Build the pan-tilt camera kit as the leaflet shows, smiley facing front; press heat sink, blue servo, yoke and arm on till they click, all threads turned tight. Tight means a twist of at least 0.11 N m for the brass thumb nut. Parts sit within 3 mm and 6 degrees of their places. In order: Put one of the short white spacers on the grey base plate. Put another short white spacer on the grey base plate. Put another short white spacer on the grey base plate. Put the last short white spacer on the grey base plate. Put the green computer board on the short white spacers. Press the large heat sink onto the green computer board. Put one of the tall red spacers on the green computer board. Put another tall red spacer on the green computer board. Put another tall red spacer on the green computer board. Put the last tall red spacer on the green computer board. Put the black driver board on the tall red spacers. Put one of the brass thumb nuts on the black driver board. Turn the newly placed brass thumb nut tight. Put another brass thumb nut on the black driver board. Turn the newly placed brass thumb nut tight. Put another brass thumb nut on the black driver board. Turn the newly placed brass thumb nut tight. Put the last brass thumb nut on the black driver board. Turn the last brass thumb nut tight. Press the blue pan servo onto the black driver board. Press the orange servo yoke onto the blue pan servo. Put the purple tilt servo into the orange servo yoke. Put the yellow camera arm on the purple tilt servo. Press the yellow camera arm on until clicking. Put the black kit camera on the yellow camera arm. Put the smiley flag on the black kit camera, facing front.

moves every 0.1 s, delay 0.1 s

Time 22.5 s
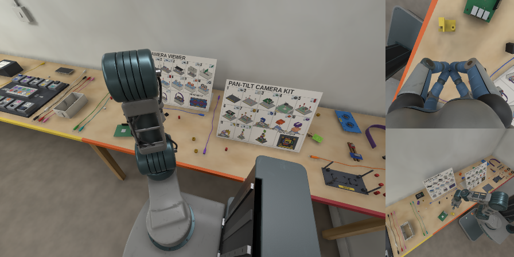C551 R454650384500600499546501589007t500487656i513500656m500513656r487500656e469548324 E426550

B467500500
B461500500
B456500500
B451500500
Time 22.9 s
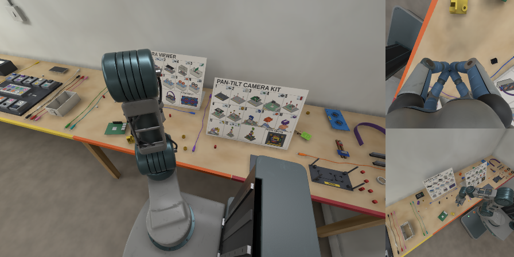C551 R454650384500600499546501589007t500487656i513500656m500513656r487500656e469548324 E426550

B446500501
B442500501
B439500500
B435500500
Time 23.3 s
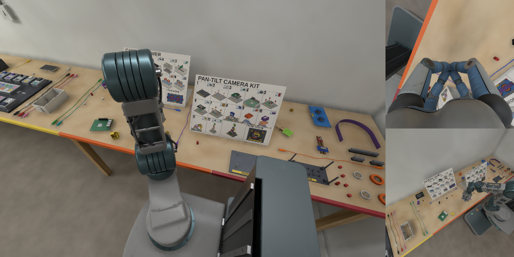C551 R454650384500600499546501589007t500487656i513500656m500513656r487500656e466548325 E426550

B432500500
B431500500
B430500500
B428500500
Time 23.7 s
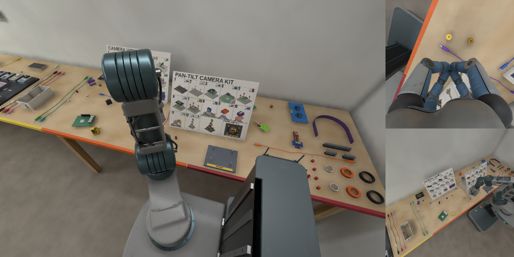C551 R454650384500600499546501589007t500487656i513500656m500513656r487500656e469548324 E426550

B428500500
B429500499
B431500500
B432500500
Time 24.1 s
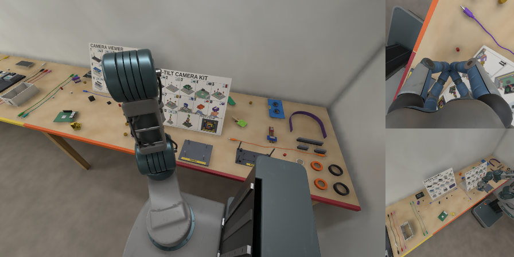C551 R454650384500600499546501589007t500487656i513500656m500513656r487500656e465548325 E426550

B434500500
B438500500
B442500500
R499500500 B446500500
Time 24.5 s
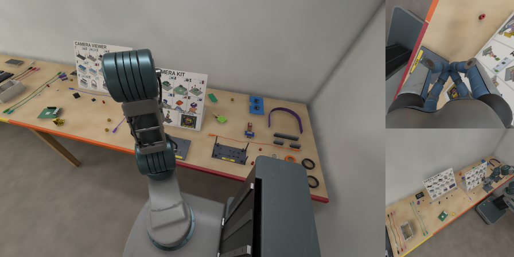C551 R454650384500600499546501589007t500487656i513500656m500513656r487500656e469548324 E426550

B450500500
B455500500
B461500500
B467500500
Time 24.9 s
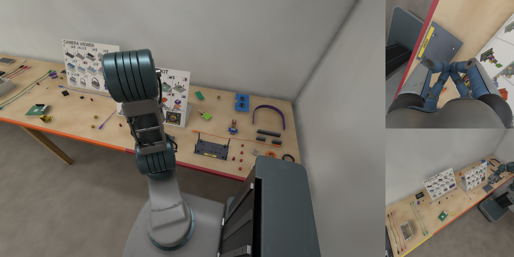C551 R454650384499600499546501589007t500487656i513500656m500513656r487500656e469548324 E426550

Ri494499497m500493496r506499497 B473500500
B479500500
Ri494499497r506499497 B486500500
Ri494499497r506499497 B493500500
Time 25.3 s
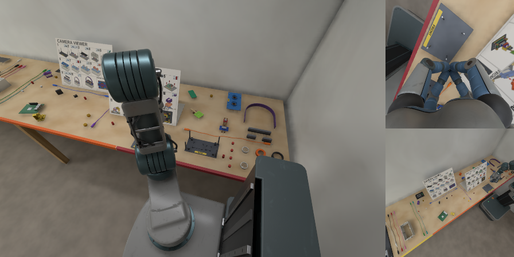C550 R454650384499600499546501589007t500487656i513500656m500513656r487500656e469548324 E426550

Ri494499497r506499497
Ri494499497r506499497
Ri494499497r506499497
Ri494499497r506499497
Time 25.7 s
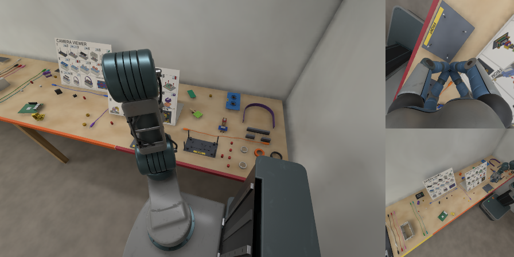C551 R454650384500600499546501589007t500487656i513500656m500513656r487500656e469548324 E426550

Ri494499497r506499497
Ri494499497r506499497
Ri494499497r506499497
Ri494498497r506498497
Ri494498497r506498497
Ri494498497r506498497
R500502500i494498497r506498497
R500510499i494498497r506498497
R500518499i494498497r506498497
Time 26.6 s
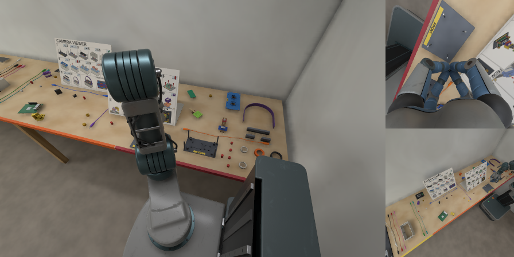C551 R454651384500600500546501589007t500487656i513500656m500513656r487500656e469548325 E426550

R500521499i494498497m500494497r506498497
R500519500i494498497r506498497
R500512499i494498497r506498497
Ri494498497r506498497
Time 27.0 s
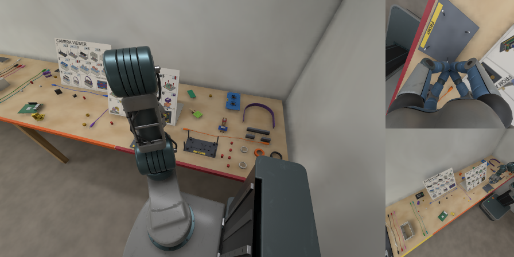C551 R454659384500600499546501589007t500487656i513500656m500513656r487500656e467549329 E426550

Ri494498497r506498497
Ri494498497r506498497
Ri494498497r506498497
Ri494498497r506498497
Ri494498497r506498497
Ri494498497r506498497
Ri494498497r506498497
Ri494498497r507498497
Ri494498497r507498497
R500501499i494498497r507498497
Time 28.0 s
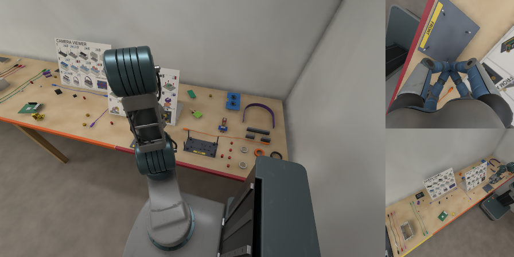C551 R454659384500600499546501589007t500487656i513500656m500513656r487500656e467549329 E426550

R500503498i494498497r506498497
R500504498501500500500i494498497r506498496
R500505498i494498497r507498496
R500505497i494498497r507498497
